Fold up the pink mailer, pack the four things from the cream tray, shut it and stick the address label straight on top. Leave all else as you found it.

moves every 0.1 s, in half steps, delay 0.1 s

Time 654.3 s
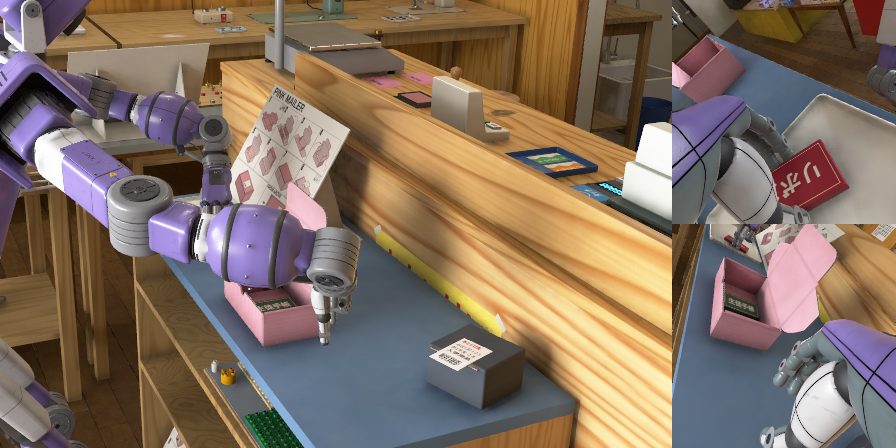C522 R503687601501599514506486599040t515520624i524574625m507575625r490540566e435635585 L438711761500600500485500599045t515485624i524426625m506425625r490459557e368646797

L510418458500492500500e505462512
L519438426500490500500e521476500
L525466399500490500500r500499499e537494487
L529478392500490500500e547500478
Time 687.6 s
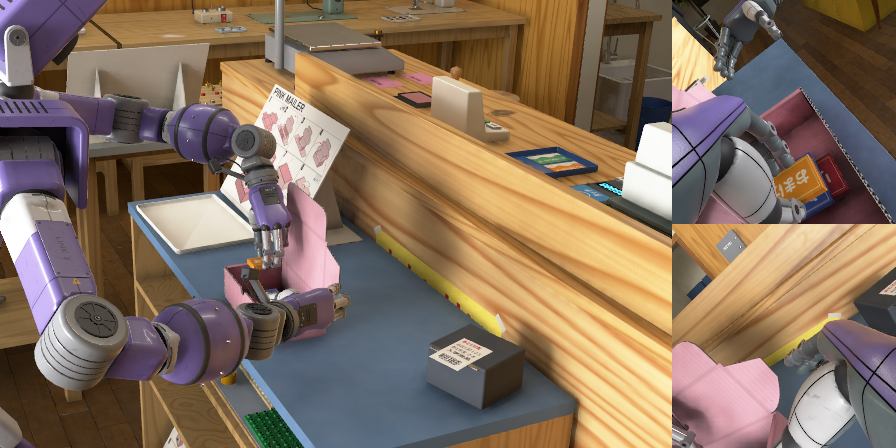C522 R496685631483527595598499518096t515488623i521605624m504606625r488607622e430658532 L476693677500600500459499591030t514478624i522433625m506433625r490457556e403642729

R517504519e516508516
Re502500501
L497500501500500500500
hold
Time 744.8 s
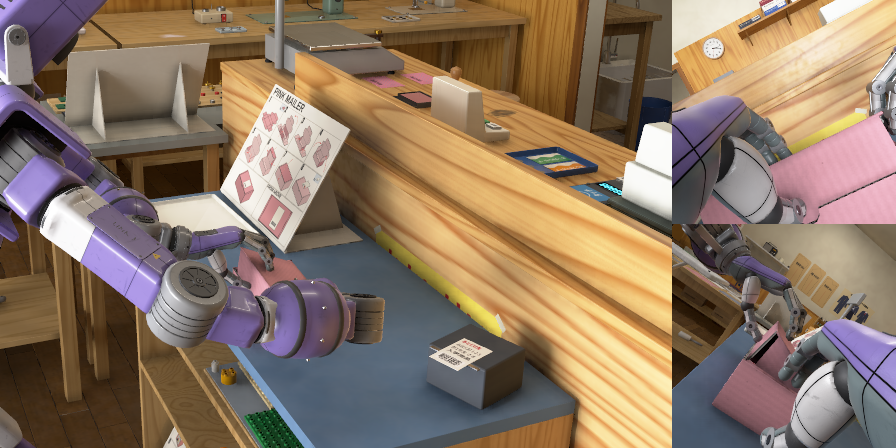C522 R494701631477583552466444575048t515522624i521584625m504586625r487571622e454655557 L469696666563577509428562468040t516476624i522424626m504420625r487416621e384674721

R509482480t500498500i500497500m500498500r500498500 L497508501r500501500
Rt500501500i500493500m500492500r500495500
R500500500t500500501i500490500m500488500r500495500 Lt500498499r500501500
Ri500488500m500488500r500497500 Lt500496499i499508499m500502500r500501500
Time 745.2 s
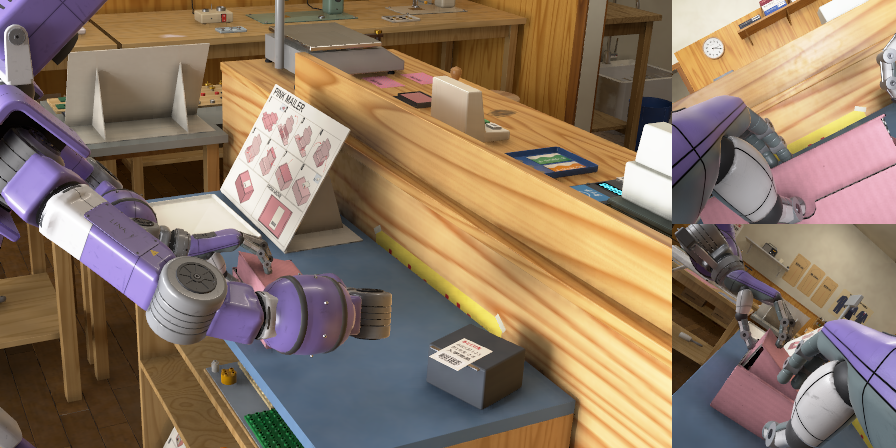C522 R495698628477583551466444575040t515525624i521578625m504581625r487569622e454654556 L469697666563578509428562468037t515475624i521425626m504421625r487417621e383674720

Rt500502500i500493500m500488500
Ri500495500m500495500 Lr500501500
Rm500495500
Rt501514496i500492498m500497499 Li500506499r500501500
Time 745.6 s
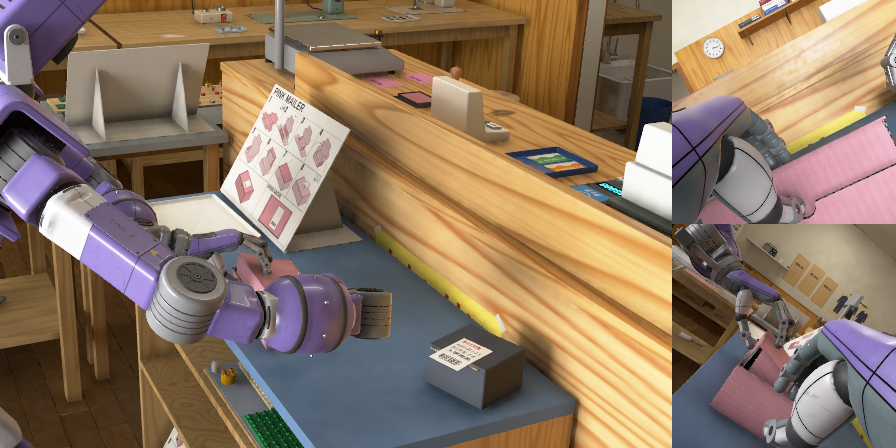C522 R495698628477583551466444575026t515527624i521568625m504568625r487567622e454654556 L469697666562578509428562468036t515475624i521426626m504423625r487418621e383674720

R492502493500508500500t500504499i500498499m500499499 L500502500497500505500t500498500i500503500
R479500481503522499500t500497500i500501500m500499500 L500500500493500517500t500499500i499500500r500499500
R467498469507532500500t499492502m500500501 L500498500491500525500t500501500i500499500m500499500r500498500
R462496466509536501500i500502501m500500501 L500496500490500526500t500503500i500498500m500498500r500497500
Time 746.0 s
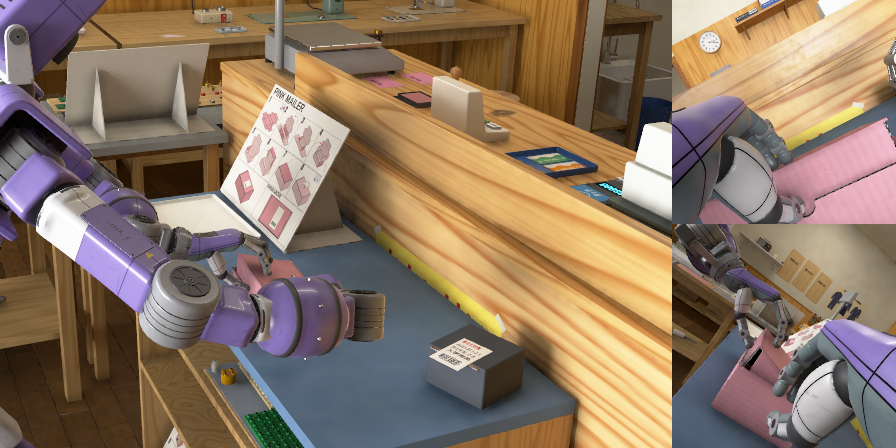C522 R493698626483582554473443578021t515530623i521565625m504566625r487567622e448653545 L469697666557582506424555466035t516474624i521426626m504423625r487418621e385673721

R463496467507538500500e431482412 L500498500487500527500i500498500m500497500e518484506
R462496469507538500500e430478421 L500498500487500527500m500499500r500501500
R462496469508536498500e433474432 L502498501487500527500t500501500r500502500
R462496469510536499500e435468440 L502500501489500528500r500504500
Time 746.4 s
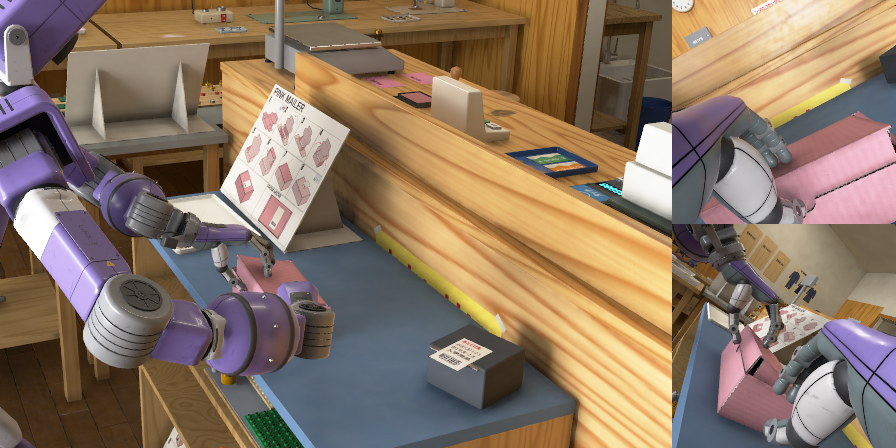C522 R485697619499579561495439579025t515527624i521566625m504566625r487567622e434648528 L468697666540592499415537462041t515477624i521424626m504418625r487416621e388670722

R465498473507534500500e437478452 L502500501490500526500r500504500
R467502474506530501500e433498464 L500502500489500524500r500504500
R468502475506528501500e423512470 L500500500490500522500m500502500r500504500
R467500474507530500500e411522474 L502500501489498524500
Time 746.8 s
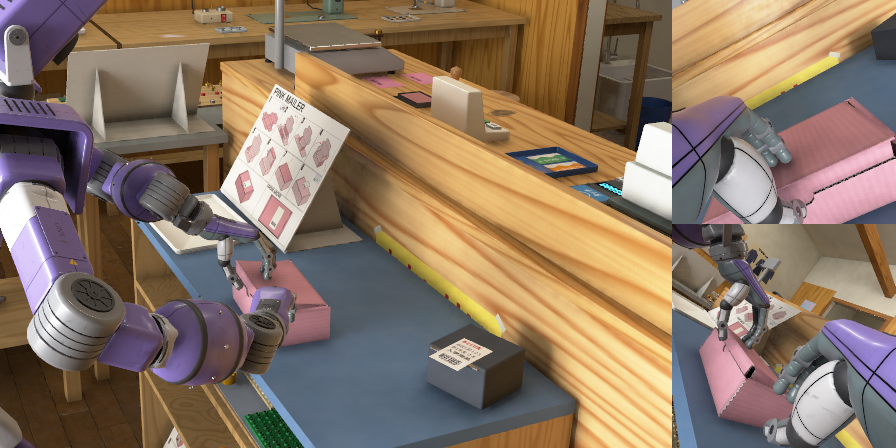C522 R479696614514576563512435575025t515527624i521566625m504566625r487567622e420646520 L467696666523597491410518460042t515477624i521424626m504418625r487421621e391667722

R464498470507534500500e395530479 L502502501490498526500m500503500
R462498469507536500500e385534487 L502504501489500528500m500503500
R464498470507536500500e381536498 L502502501488500525500
R464498470507536500500e378536511 L502504501488500525500
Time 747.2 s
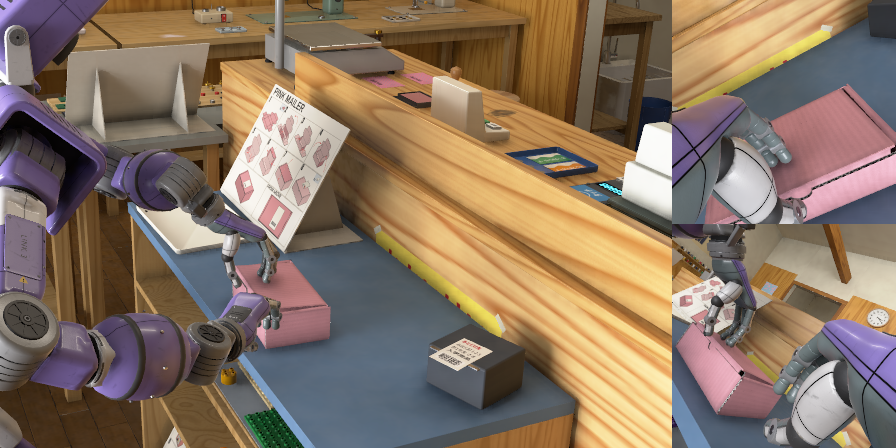C522 R472695608529573562530432567025t515527624i521566625m504566625r487567622e397653517 L467697666505599484409498459041t515477624i521424626m505419625r487423621e395665721

R466498471505534499500e385530519 L500504500490500526500m499502500
R478498483503522499500 L496500500503502523500
L489498498519504520500
L488496497527506518500
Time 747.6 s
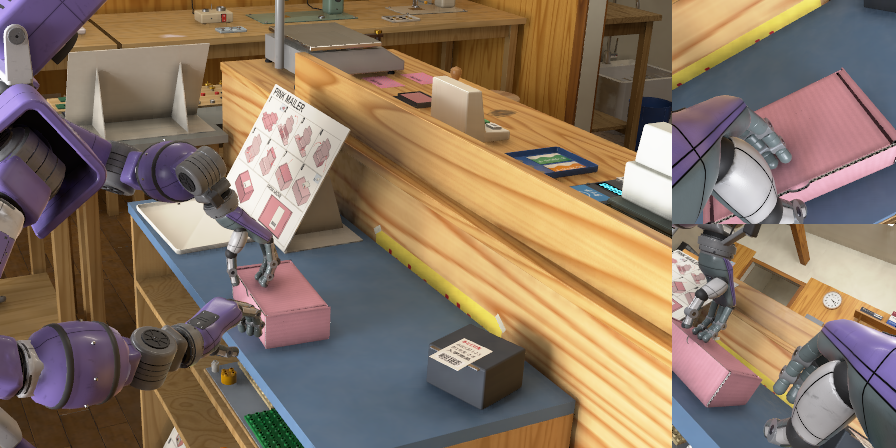C522 R467694603542571557541429558025t515527624i521566625m504566625r487567622e381657520 L466697665488598482410482460040t515478624i521424626m504421625r487423621e400662718

L487496495528506516500t500503500
L488504497523506513500t500504500m500501500
L490514497517504510500t500504500m500502500
L496512500510502506500
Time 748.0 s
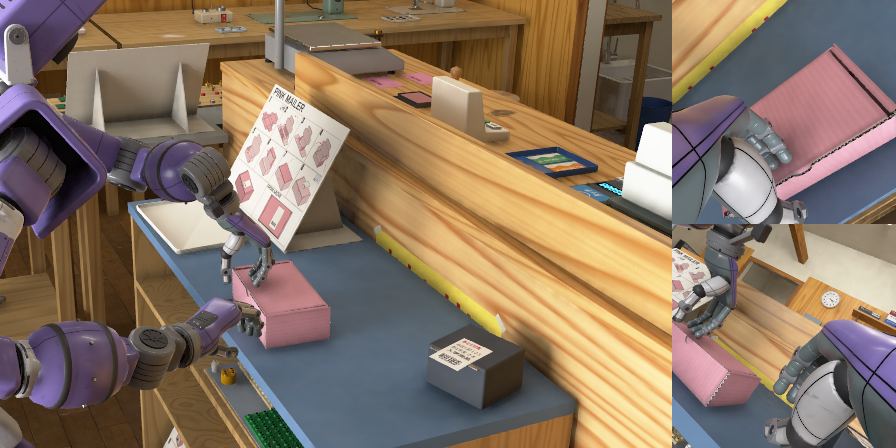C522 R467694603541571557541429558025t515527624i521566625m504566625r487567622e382657520 L463697666478598500410480460043t515480624i521424626m504422625r487423621e405659714

hold
Lt500501500
hold
R500500500
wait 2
R498500499
hold
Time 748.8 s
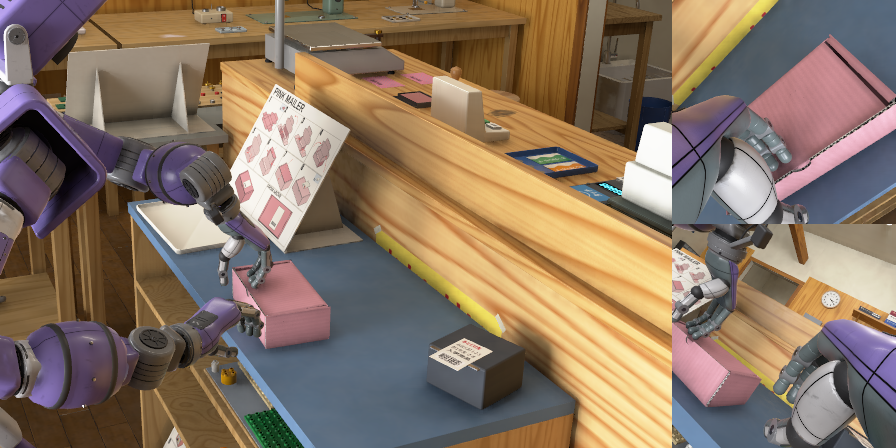C522 R467694603541571557541429558025t515527624i521566625m504566625r487567622e382656520 L463698666477597503410480460044t515482624i521424625m504423625r487423621e406659713

hold
hold
R528498488504502498500e500524512 L498480511498510503500t500495500i500505500m500505500r500505500
R552496477508506493500e504544525 L500458521496522502500
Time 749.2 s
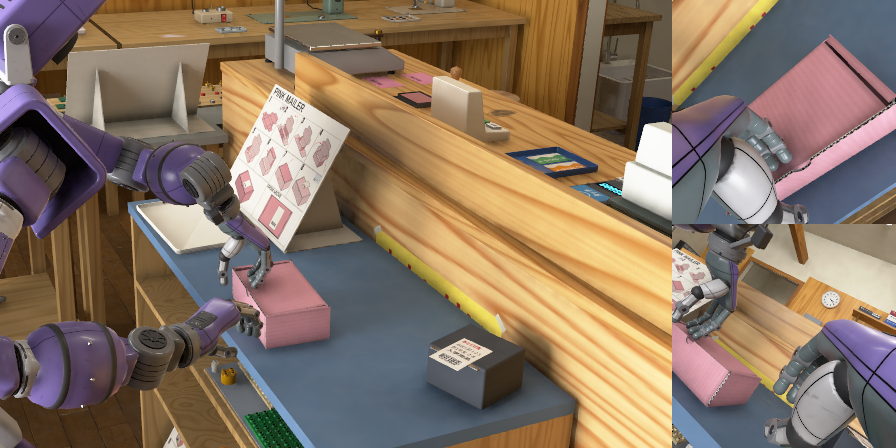C522 R469694602542570558541429557025t515527624i521566625m504566625r487567622e381658521 L462696666476597503410479462042t515482624i521425626m504424625r487424621e406658714

R565496471509506492500e509554533 L505456531495530501500i500506500m500505500r500505500
R564496472508506493500e514554536 L505476535493536500500t500500501i500501500m500501500r500504500
R565498471508506493500e518556540 L506490538493538500500t501491499i500506499m500502500
R565498471508506493500e526548538 L506494538493540500500t500499500i500501500r500501500
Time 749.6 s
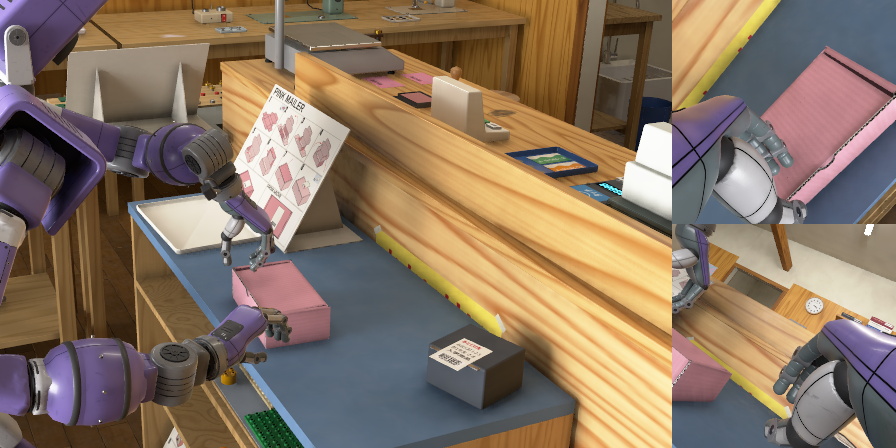C522 R482693596548564560539423550025t515527624i521566625m504566625r487567622e384669528 L463690673477597505404478486033t515477625i521430625m504429625r487430621e402654723

R565498471509506492500e535538532 L506494538493540500500t500493498i500505499m500502499
R565498471509506492500e540530527 L503496539493538500500t499502500i500499500m500501500
R565498471507506492500e540534535 L503496539494538499500
R565498471507506492500 L506496538494538499500
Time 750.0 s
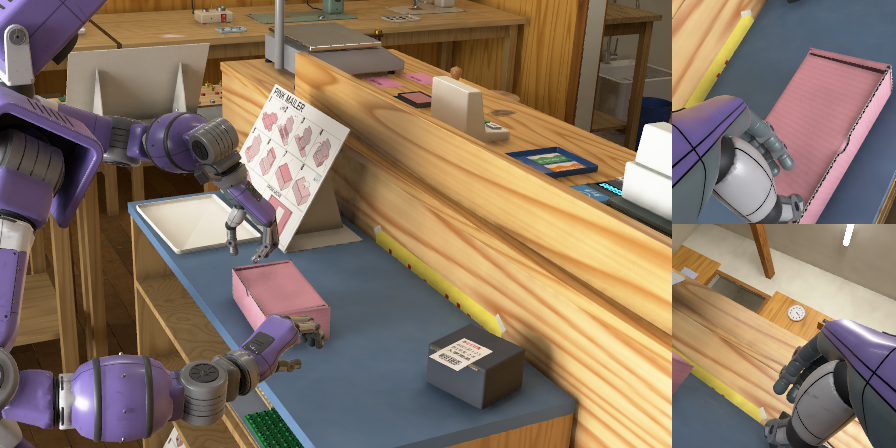C522 R496692590554557562536418544025t515527624i521566625m504566625r487567622e392677535 L464689681478597507404478515028t515474624i521432625m504431625r487430621e396651730

R565498471508506493500 L506496538493540500500
R565496471509506492500 L505496540493540500500
R564496472508508493500 L505496540493538500500
R563498471508508493500 L504496537493538500500
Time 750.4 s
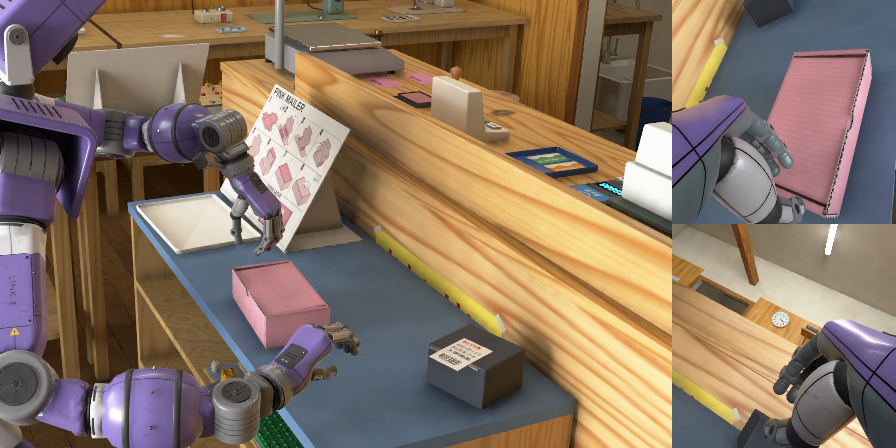C522 R510691584559550563534413537025t515527624i521566625m504566625r487567622e403681541 L465689689480598508412479542029t515475624i521431625m504431625r487430621e392649734

R565498471508506493500e560512537 L504496537493540500500
R567500476508506493500e565510540 L504496537496540500500
R569506489507506492500 L505496540496540500500
R565512503506504494500 L505496540493538500500
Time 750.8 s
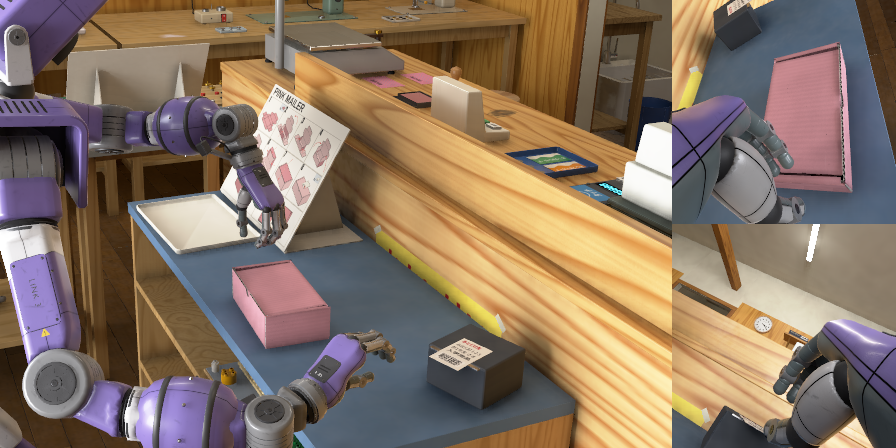C522 R524691580564543564530409530025t515527624i521566625m504566625r487567622e417683549 L467687697483598509427481566029t515475624i521431625m504431625r487430621e391648736

R561518519 L504496537493538500500
R557524533500502500500 L504496537495540501500
R552528542 L504496537496540500500
R543528541500502500500 L505498535496536500500
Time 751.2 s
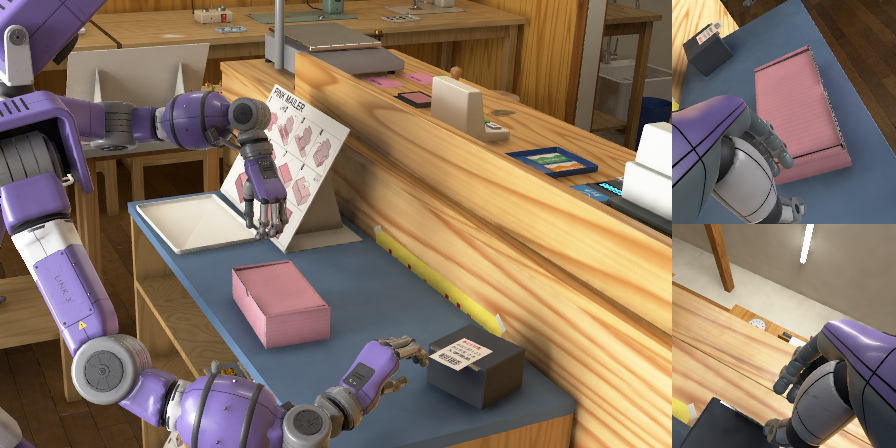C522 R536696585565541564529409528025t515527624i521566625m504566625r487567622e431681558 L468687705485598509449484584029t515475624i521431625m504431625r487430621e394646735

R528518528 L503498523496524500500
hold
hold
hold
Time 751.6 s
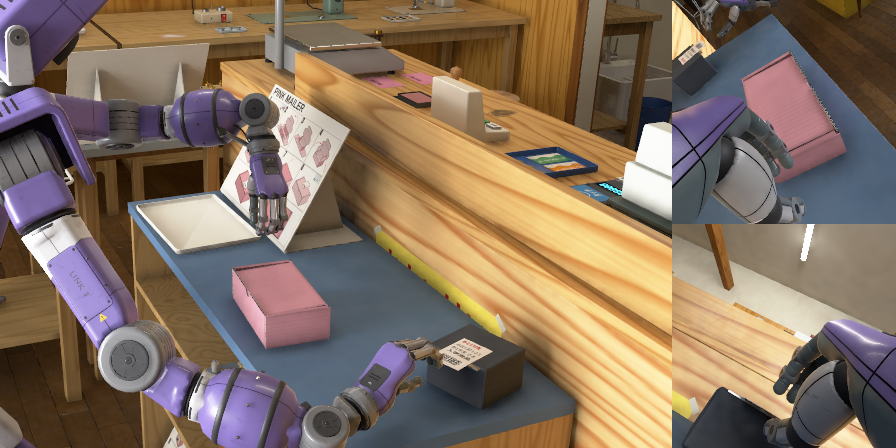C522 R539698589566540564529409528025t515527624i521566625m504566625r487567622e435680562 L468686707486599508458487590029t515475624i521431625m504431625r487430621e396645734

hold
hold
L499502502
hold
hold
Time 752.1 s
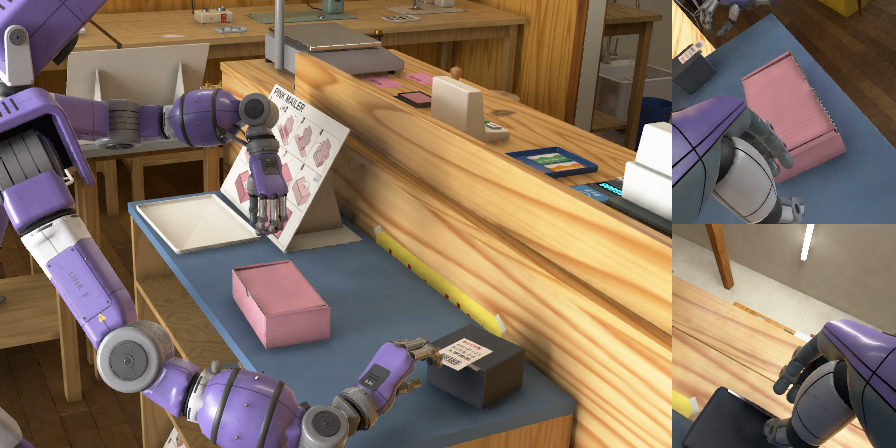C522 R539698589566541563529409528025t515527624i521566625m504566625r487567622e435680562 L468687708486599509458486590029t515475624i521431625m504431625r487430621e395645734

hold
R511502513 L498500499
R521504524
R527504529
R527504529 L502500501
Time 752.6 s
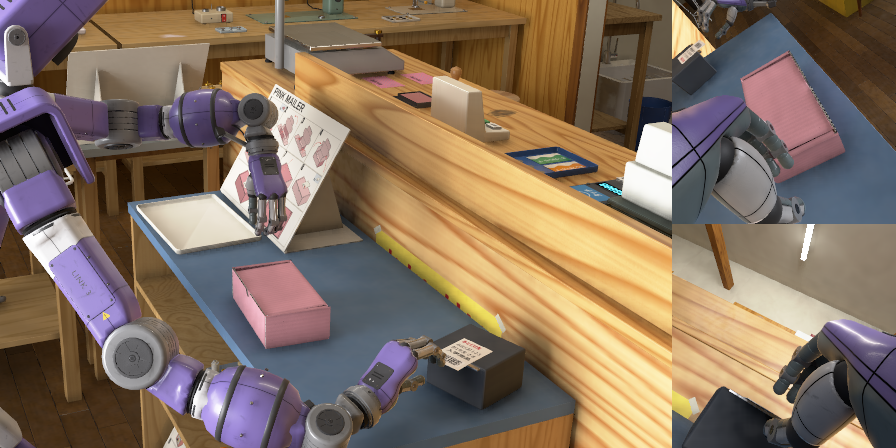C522 R542699592566540564529408528025t515527624i521566625m504566625r487567622e439678565 L468687707486599509458486590029t515475624i521431625m504431625r487430621e395645734

R526502527
R525502524
R524502523
R524500523
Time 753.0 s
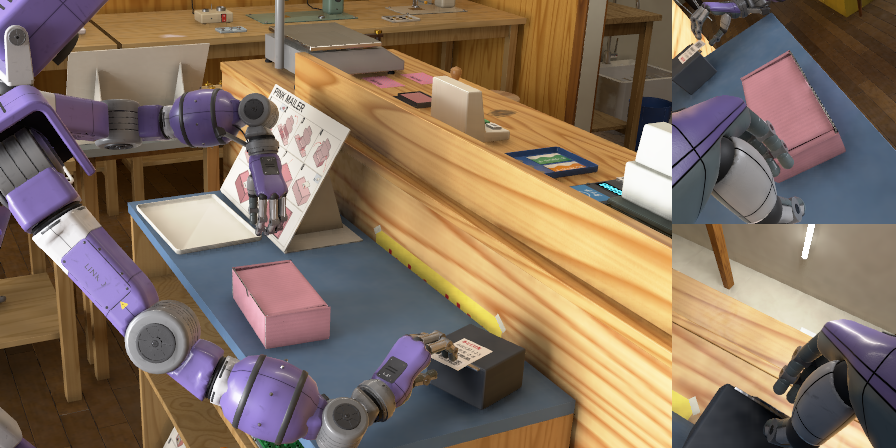C522 R547699597566540564529408528025t515527624i521566625m504566625r487567622e447673570 L468686707486599509458486590029t515475624i521431625m504431625r487430621e395645734

R515500513
hold
hold
hold
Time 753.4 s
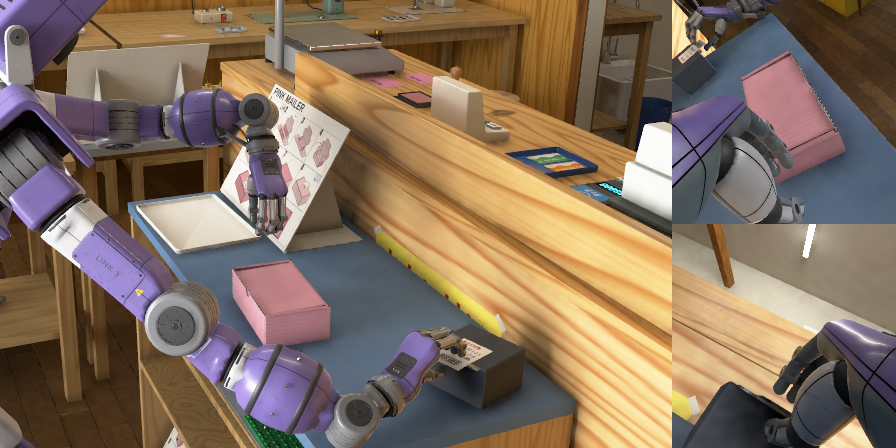C522 R550699599566540563529409528025t515527624i521566625m504566625r487567622e450669572 L468686707486599509458486590029t515475624i521431625m504431625r487430621e395645734

R500500500t502514499i500492500m500491500r500507500
hold
Rt501512500i500492500m500491500
Ri500491499
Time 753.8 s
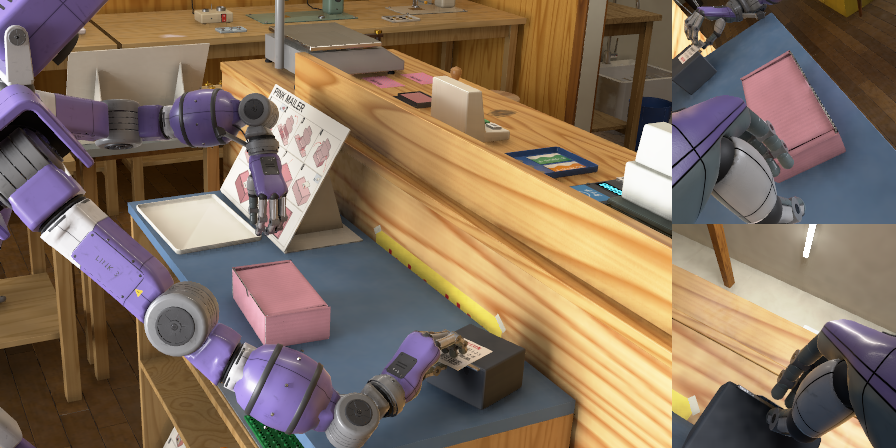C522 R550699599566541563529409528006t516538624i521560625m504559626r487573622e450669572 L468686707486599509458486590029t515475624i521431625m504431625r487430621e395645734

hold
hold
Rt500502499i499494498
Rt500503498i499492497
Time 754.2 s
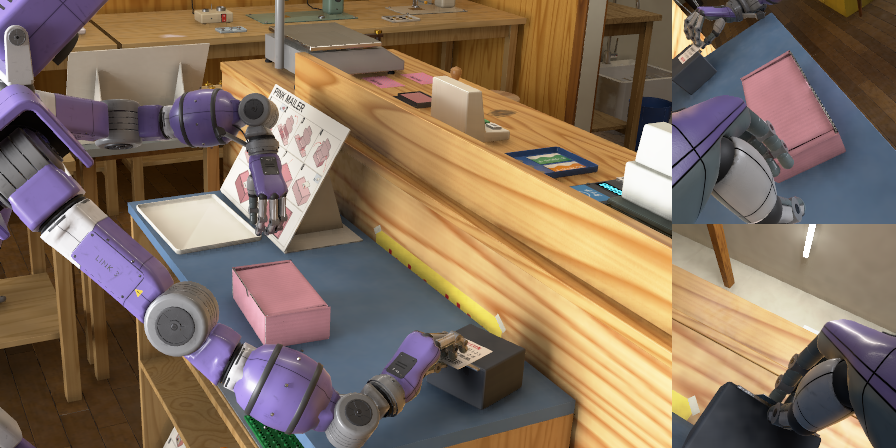C522 R550699600566540563529409528000t516540624i521554625m504556626r487574622e450669572 L468686707486599509458486590029t515475624i521431625m504431625r487430621e395645734

Rt499504497i499492496
Rt499505497
Rt499507497
Rt499509497i499492496
hold
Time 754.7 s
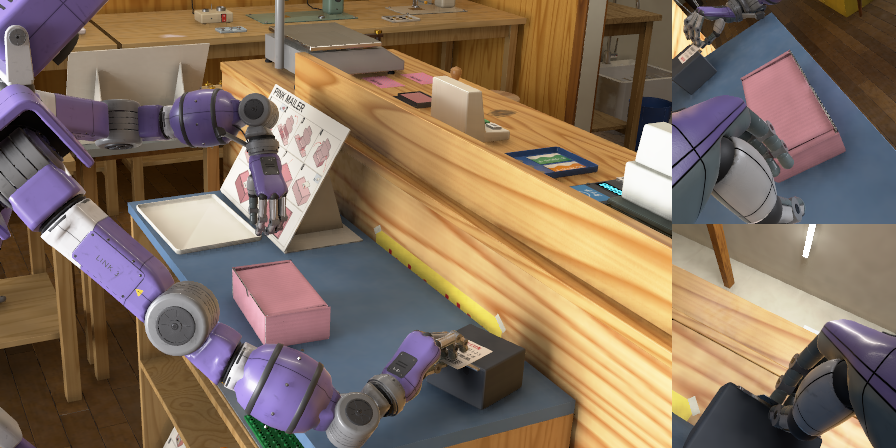C522 R550699600566540563529409528000t515540623i521553624m504556626r487574622e450669572 L468687708486599509458486590029t515475624i521431625m504431625r487430621e395645734

R498496496
R496490495
R495486493
R493482492t499500501i502498500
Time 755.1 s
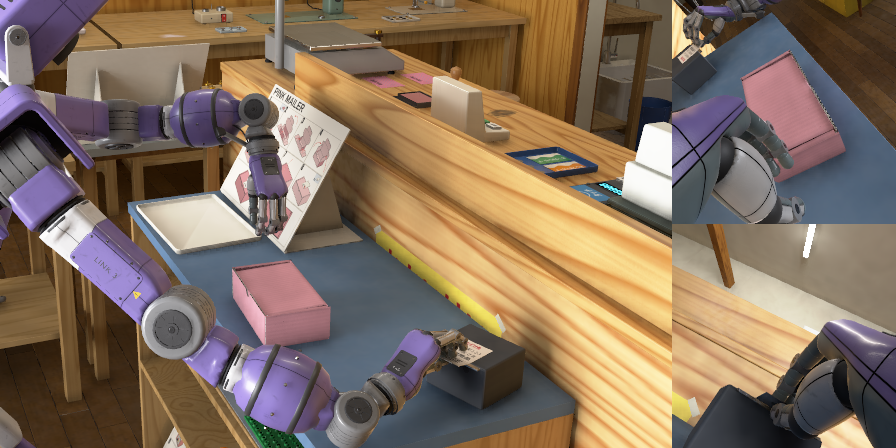C522 R550698600566541563529409528000t514542623i520553624m504556626r487574622e447672571 L468687708486599509458486590029t515475624i521431625m504431625r487430621e395645734

R489470487t499499502i502497500m500499499
R480454482i502496500e452528459
R475444476t501500501
R474444478t501501500i499499500
